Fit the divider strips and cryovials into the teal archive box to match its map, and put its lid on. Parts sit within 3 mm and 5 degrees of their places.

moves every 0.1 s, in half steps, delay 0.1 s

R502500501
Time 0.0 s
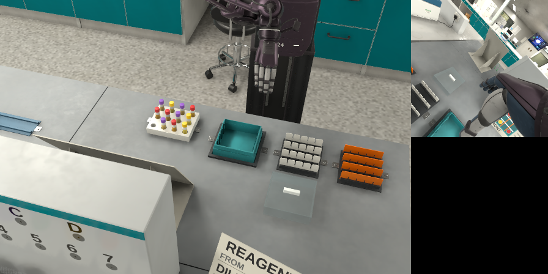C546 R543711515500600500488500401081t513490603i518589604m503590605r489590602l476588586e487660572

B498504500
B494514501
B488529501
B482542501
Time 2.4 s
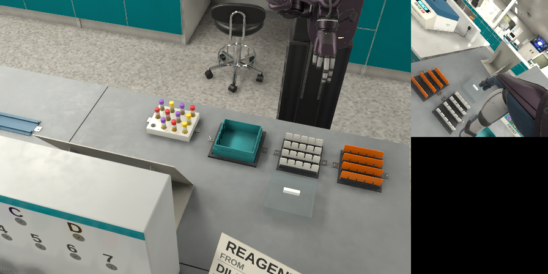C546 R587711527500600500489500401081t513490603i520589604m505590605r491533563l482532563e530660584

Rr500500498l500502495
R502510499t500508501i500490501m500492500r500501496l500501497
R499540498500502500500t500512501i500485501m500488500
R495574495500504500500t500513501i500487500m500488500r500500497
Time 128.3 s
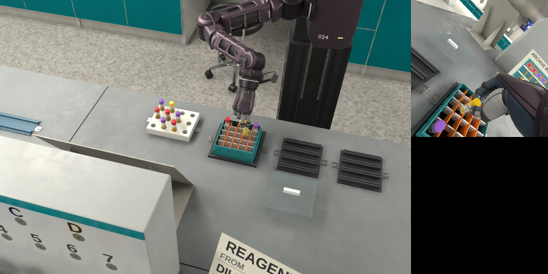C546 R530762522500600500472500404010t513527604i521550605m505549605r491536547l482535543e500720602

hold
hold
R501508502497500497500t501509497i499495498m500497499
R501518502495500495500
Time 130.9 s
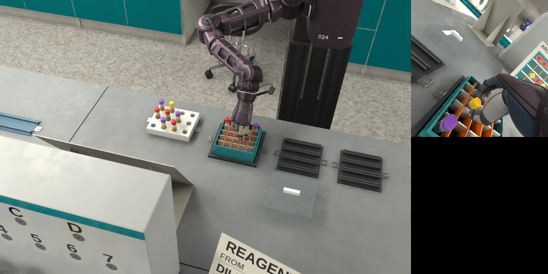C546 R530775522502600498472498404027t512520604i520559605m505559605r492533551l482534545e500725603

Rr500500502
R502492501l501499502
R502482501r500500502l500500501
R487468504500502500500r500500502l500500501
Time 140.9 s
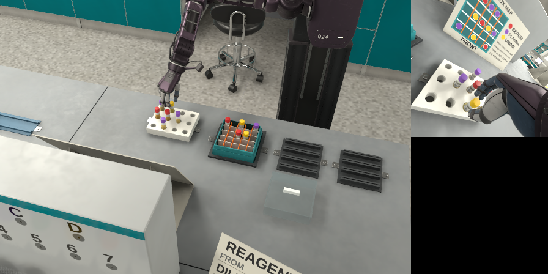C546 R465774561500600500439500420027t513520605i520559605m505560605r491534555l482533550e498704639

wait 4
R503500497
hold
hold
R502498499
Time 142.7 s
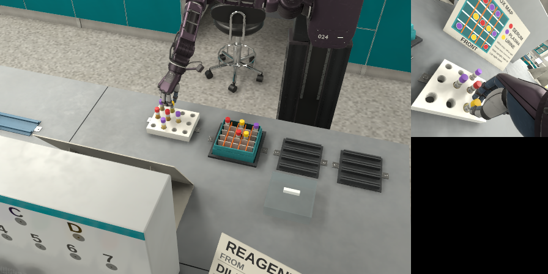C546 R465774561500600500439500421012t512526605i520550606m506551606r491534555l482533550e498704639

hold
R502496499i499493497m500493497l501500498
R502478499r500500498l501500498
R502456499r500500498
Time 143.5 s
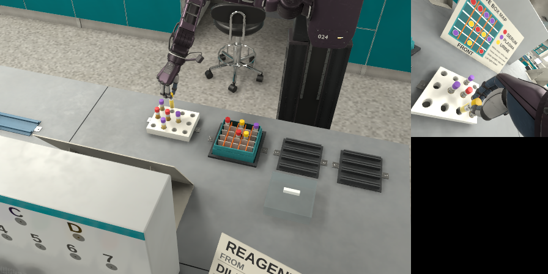C546 R465762561500600500439500421010t512529604i520550605m506552605r492533550l482533546e499701642

R593480438500480500500
R602494433500478500500
R605498432500478500500m499493497r500501499l500501499
R604500433500478500500
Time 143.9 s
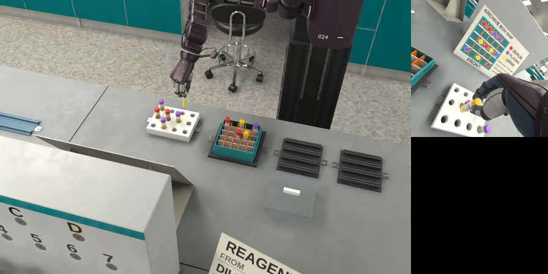C546 R480755551500600500449500414010t512529604i520550605m506552605r492533549l482533544e497703638

R603498431500478500500
R603500431500478500500
R603500431500480500500r500501499l500501499
R600502436499480498500
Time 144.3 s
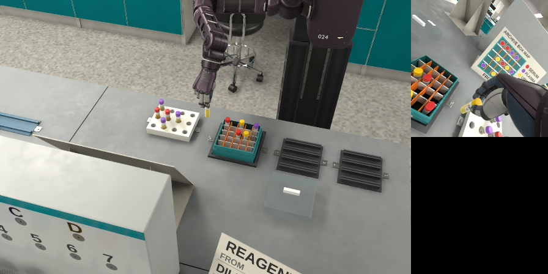C546 R500755537500600500462500408010t512529604i520551605m505552605r492534548l482534544e496711625

R585514447499484498500e509534431
R564528461e508522450
R534532480r499501499
R515526494
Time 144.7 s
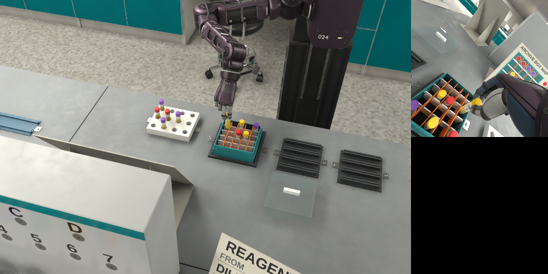C546 R516758526500600500471500404010t512529604i520551605m505552605r492535547l482535543e497718612

R502514501
hold
hold
hold
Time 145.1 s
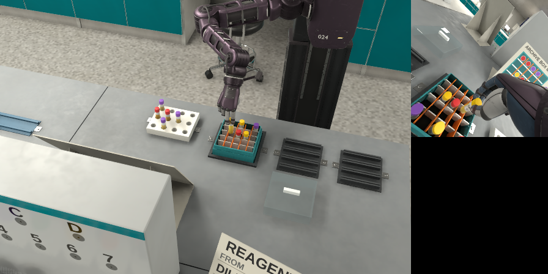C546 R518762525500600500471500404010t512529604i520551605m505552605r491536547l482535543e498719610

R502500499
hold
R504508501497500503500
R505516503
R505528503496500501500
R502536501
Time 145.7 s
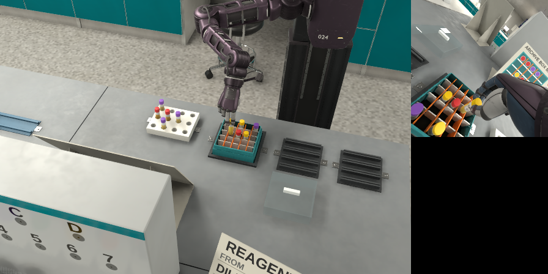C546 R518763525499600499471499404010t512529604i520551605m505552605r491536547l482535543e498719611

R502544501
R502544499
R502536499
R502524499
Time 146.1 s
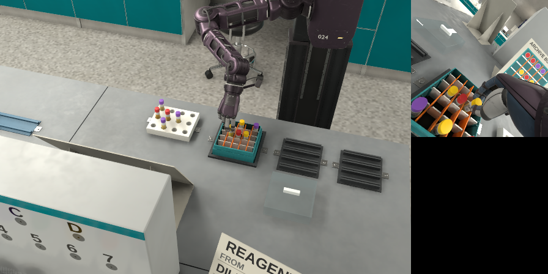C546 R518771525500600498471498404010t512529604i520551605m505552605r491536547l482535543e498721611

R502514501
Rt501513496
hold
hold
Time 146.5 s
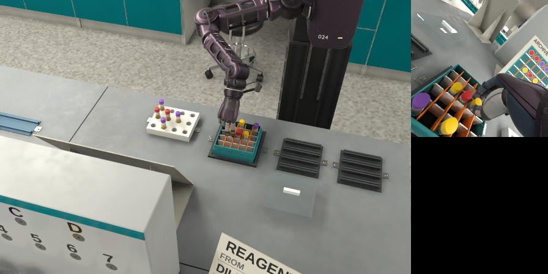C546 R518775525500600498471498404010t512529604i520550605m505552605r491536547l482535543e498722611

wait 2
Rt501510497i499494498m500495498
Rt500504499i500498499m500498499
Rt500499500i500501500m500501500
Rt500497500i500503500m500503500
Rt500495500i500505500m500505500
Rt500492500i500509500m500508500r500500503l500500502
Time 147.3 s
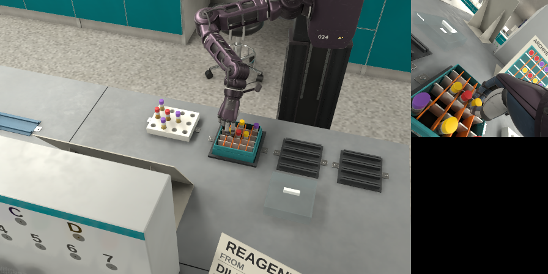C546 R518775526500600498471498404014t512526605i520552605m505554605r491536547l482535543e498722611

Rt500494500i500506500m500504500r500499503l500499502
Rr500498506l501498505
Rr500500504l500499503
Rt501500500r500500502
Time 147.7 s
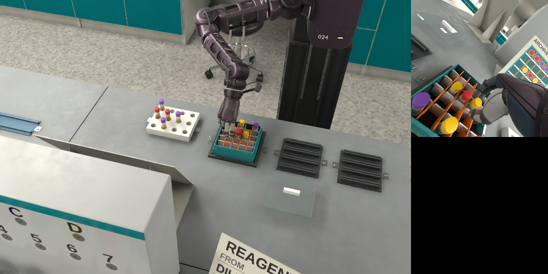C546 R518775525500600498471498404027t512520605i520559605m505559605r491534550l482534545e498722611

R502498499r500500502l500500501
R502486499l501500501
R497474503l501500501
R475464513500504500500r500500502l501500501
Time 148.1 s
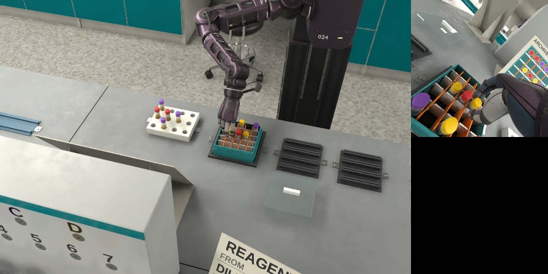C546 R518774525500600498471498404027t513519605i520559605m505559605r491534554l482533548e498722611

R445462526502508499500l500500501
R418472540502514499500l500500501
R397486548502516499500l500500501
R390498552502518499500
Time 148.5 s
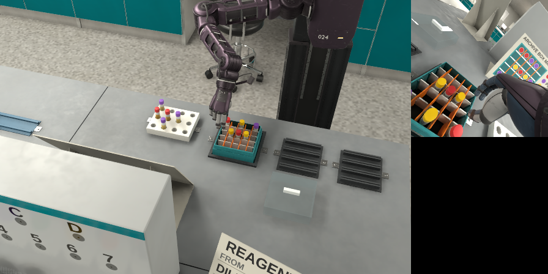C546 R509768530500600498467498406027t513519605i520559605m505559605r491534555l482533549e497717617

R388500553502518499500
R390500552502518501500
R392500550501516502500
R404512544501514502500
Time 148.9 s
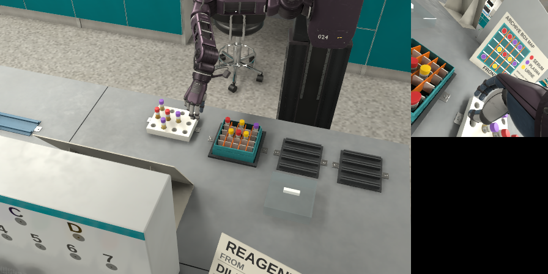C546 R487768540500600500456500410027t513519605i520559605m505559605r491534555l482533550e496711628

R425524536500510500500
R458534520
R484534509
R500522500
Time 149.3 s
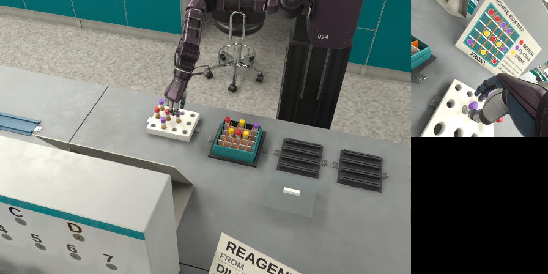C546 R471771547500600500450500414027t513519605i520559605m505559605r491534555l482533550e496708631

R502510499501502502500
hold
hold
hold
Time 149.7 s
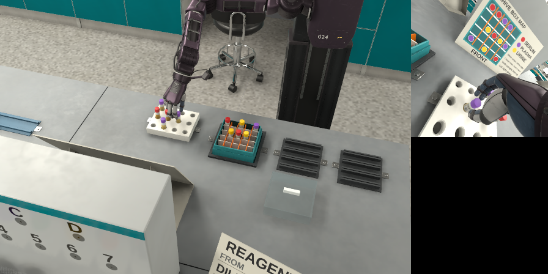C546 R471775547499600500449500414027t513519605i520559605m505559605r491534555l482533550e496709630

Rt500505500i500495500m500495500
hold
Rt500505500i500495500m500495500
Rt500504500i500495500m500495500
Rt500504500i500495500m500495500
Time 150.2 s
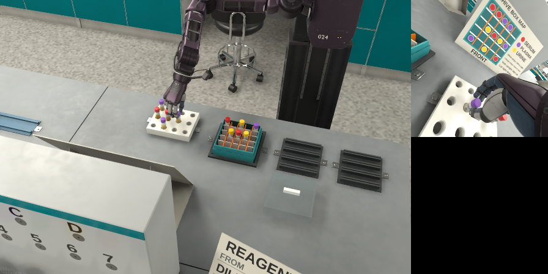C546 R471775547499600500449500414018t513524605i520555605m505554605r491534555l482533550e496709630

Rt500505500i500495500m500495500
Rt499500500i500496500m500499500
Rt500506498i499497499m500498499
Rt501511496i499496498m500496498r500500498l501500498
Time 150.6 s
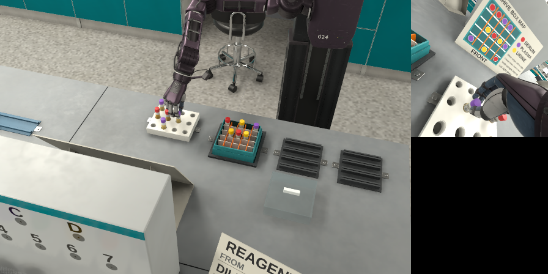C546 R471774547499600500449500414013t513525605i521550606m505551606r491534555l482533550e496709630

Rt502516495i498495498m500494497
R502488501t502514495r500500497
R502472501i499492498m500493497l500500498
R502446499t501513496i499492497r500500498
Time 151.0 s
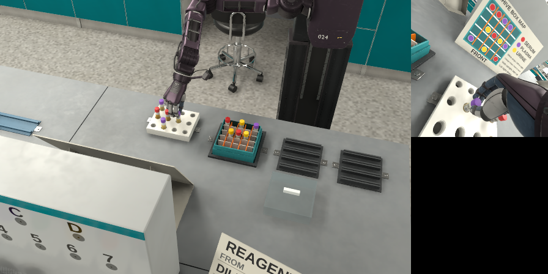C546 R471774547499600500449500414011t513528604i520551606m505550605r491534553l482533548e496709630

R504420499r500500498l500500498
R519414493500494500500
R544428479500488500500r500500498l501501498
R571456465502484499500
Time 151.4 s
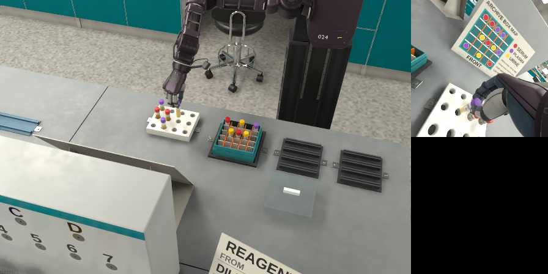C546 R472761547499600500450499414010t513527604i520550605m506550605r491534551l482533546e497706633

R591480455502484499500t502514496r500501498l500501498
R600494450500484500500
R604498449499482498500
R602500450499482498500r500501498l500501499
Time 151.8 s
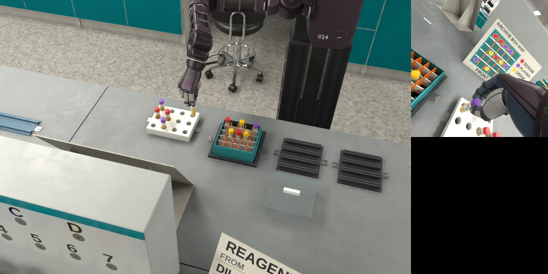C546 R487755539499600500459500409010t513527604i520550605m506550605r492535549l482534544e496709628

R602500450500482500500
R592508457500486500500e504526447
R570522468500490500500
R541532482
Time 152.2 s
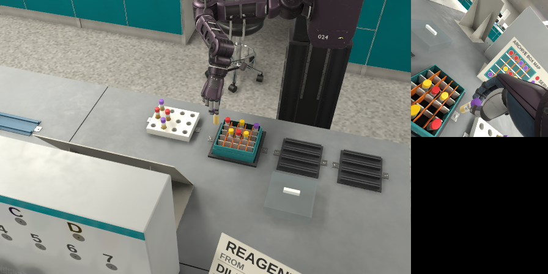C546 R506756530500600500470500405010t513527604i520550605m506550605r492536547l482535543e496716617

R519532493
R506520498
hold
hold
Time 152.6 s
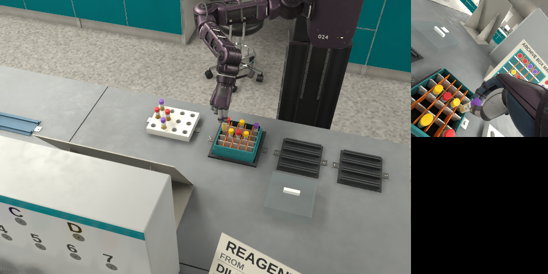C546 R511761527500600500472500404010t513527605i520550605m506550605r492536547l482535543e497718614

hold
R502508501499500502500
R503518503
R503530503
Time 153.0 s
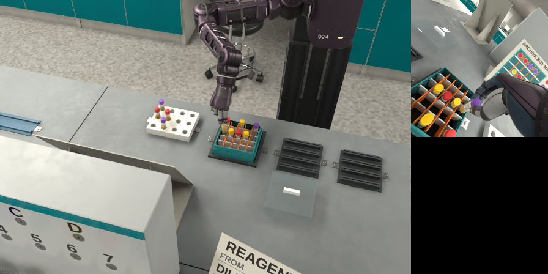C546 R512763527499600500472500404010t513527605i520550605m506550605r492536547l482535543e497718614

R502536501501500502500
R502542499
R504544499
R504536501
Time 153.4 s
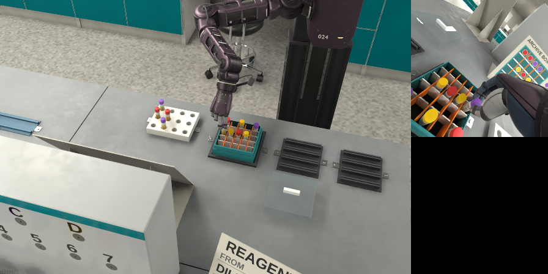C546 R511770527498600500472500404010t513527605i520550605m506550605r492536547l482535543e497720614

R502526501
R502514501
hold
R502502499
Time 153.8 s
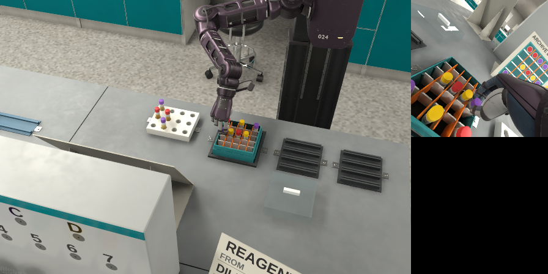C546 R512775527498600500472499404010t513527605i520550605m506550605r492536547l482535543e498721613

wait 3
Rt501507498i499497499m499497499
Rt499500500i500499500m500499500
Rt500498500i500502500m500502500
Rt500496500i500504500m501504500
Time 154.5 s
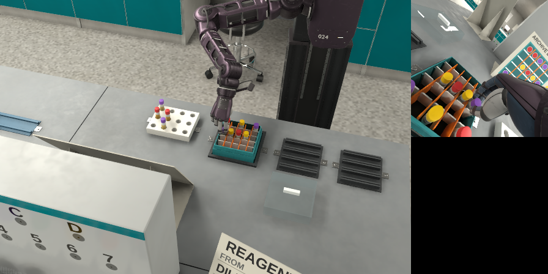C546 R512775527498600500472499404012t512526605i520551605m505550605r492536547l482535543e498721613

Rt500493500i500509500m500509500r500500501l500500501
Rr500498503l501497503
Rt500497500i500504500r500499505l500499503
Rr500499503l501498503
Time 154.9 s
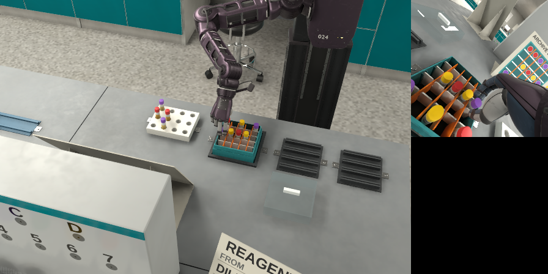C546 R512775527498600500472500404027t512519605i520559605m506559605r492534549l482534544e498722613

Rr500500502l500500504
Rr500500502
Rl500500503
R502498501r500500502
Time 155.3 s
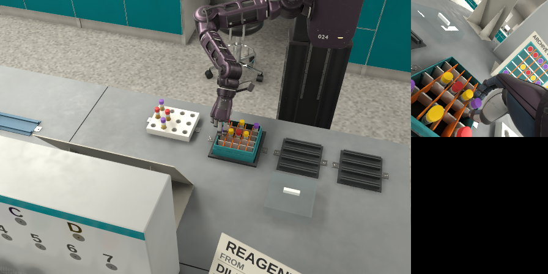C546 R512775527498600500472500404027t512519605i520559605m506560605r492534553l482533549e498722613

R502492501r500500502
R502482501
R491470505500502500500
R474458512500508500500r500500501
R449462525500514500500
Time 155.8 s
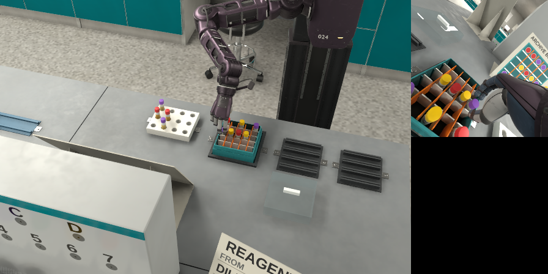C546 R511772527498600500472499404027t512519605i520559605m506560605r492534555l482533550e497720614

R421476537500520500500
R403492545500524500500
R397500546499528498500
R397500548499528498500
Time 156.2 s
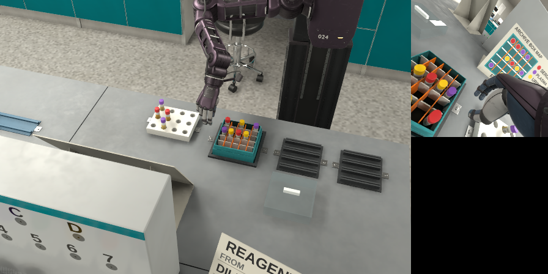C546 R497767534498600500460499408027t512519605i520559605m506560605r492534556l482533550e496715622

R397500548500528500500
R399498546500526500500
R397498546500526500500
R410506540500522500500
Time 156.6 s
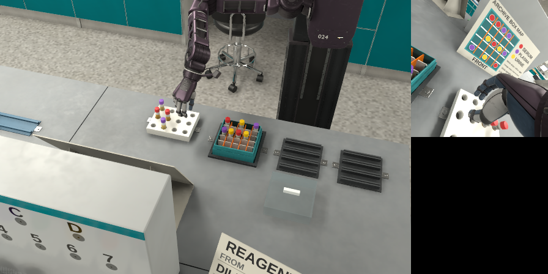C546 R477767543500600500444500417027t512519605i520559605m506560605r492534556l482533550e496709629

R428522533500518500500
R456532521
R480534510501504502500
R497526503
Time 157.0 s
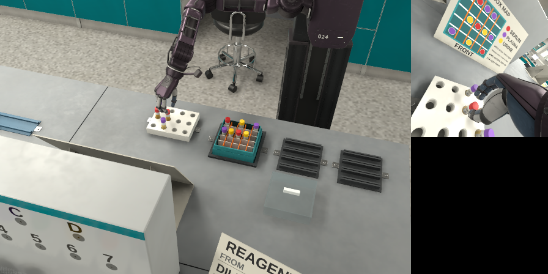C546 R462771550501600500434500425027t512519605i520559605m506560605r492534556l482533550e496709630

R504514499
hold
hold
hold
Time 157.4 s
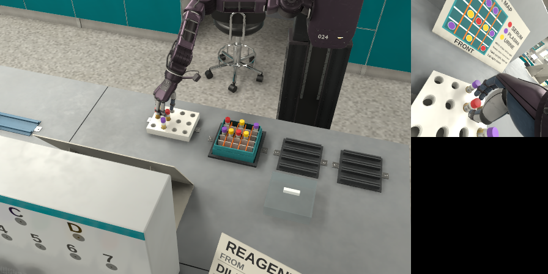C546 R461774550500600500434500425027t512519605i520559605m506560605r492534556l482533550e496710629

Rt500506500i500495500m500495500
hold
Rt500506500i500495500m500495500
Rt500505500i500495500m500495500
Rt500505500i500495500m500495500
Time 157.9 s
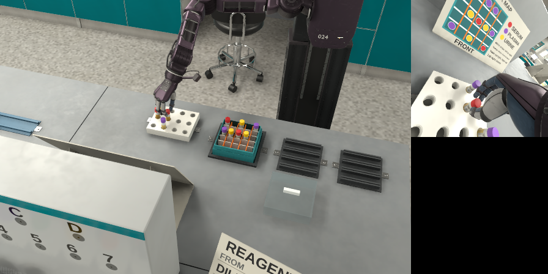C546 R462774550500600500434500425017t512525605i520554605m506555605r492534556l482533550e496710629

Rt500505500i500494500m500494500
Rt500503499i499499499m500499499
Rt501508497i499497499m499497498r500500499
Rt501514495i498496498m499495497r500500497l500500498
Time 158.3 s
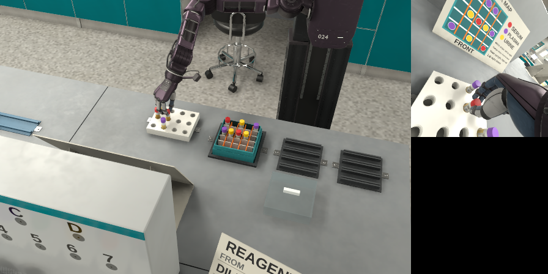C546 R462774550500600500434500425012t512526605i521550606m506551606r492534556l482533550e496709629

Rt502515495i499493498m499493497l501500498
R502496499m500493497
R502480499t501513496r500500498l501500498
R502458499r500500498
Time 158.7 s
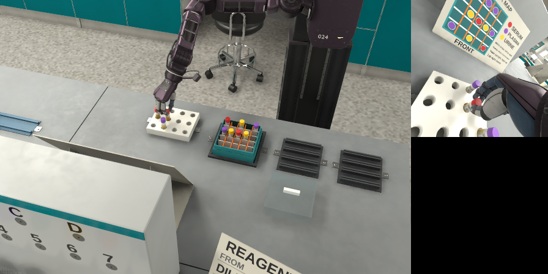C546 R462774550500600500434500425010t513528604i520551605m505552605r492534553l483533548e496710629

R502428501r500500498l500500498
R508410498
R532420482500496500500r500500498l500500498
R564444463500492500500
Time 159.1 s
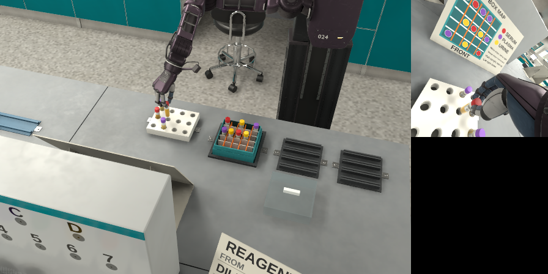C546 R462763550500600500434500425010t512528604i521550605m505552605r492534551l482533546e496707632

R587474448500486500500
R597490441500484500500r500501498l500501499
R602498442502482499500
R604500441500480500500
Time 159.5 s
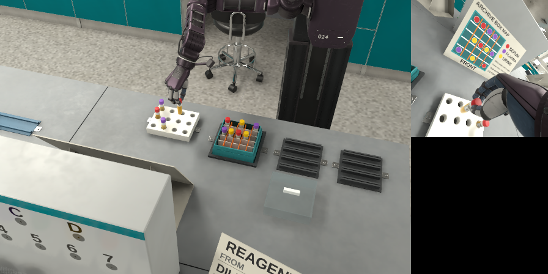C546 R476755541500600500440500420010t512528604i521550605m505552605r492534549l482533544e496709628

R604500441500480500500
R603500439500480500500e505532438
R603498439499480498500r499501499l500501499
R603498439499478498500
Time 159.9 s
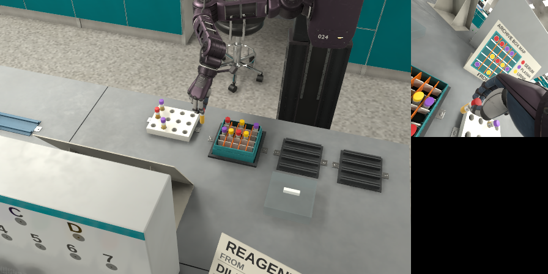C546 R496756530499600500451500413010t512528604i521550605m505552605r492535548l482534544e496716617

R604500441500480500500
R602500444500480500500e522522425
R604498441500480500500e525504422
R600500444500482500500e527490426
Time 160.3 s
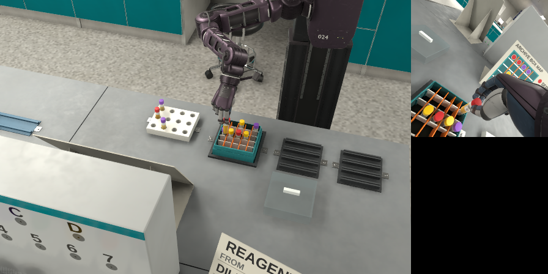C546 R515755518500600500463500407010t512528604i521550605m505552605r491535547l482535543e500721603

R584514453500488500500e525490437
R562528468
R532532482
R513526494
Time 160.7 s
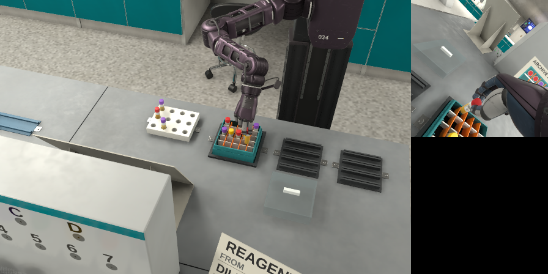C546 R531758508500600501472501404010t512528604i521550605m505552605r491535547l482535543e505720590

R502514501
hold
hold
hold
